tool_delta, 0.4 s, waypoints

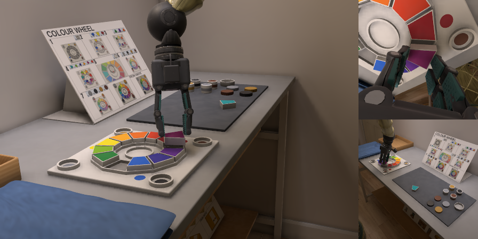R -20 273 814, 4 95 -31, 99 0 11, 43. Camera 343, -1 30 95, 100 3 0

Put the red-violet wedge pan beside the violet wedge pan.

R503498508500500501490
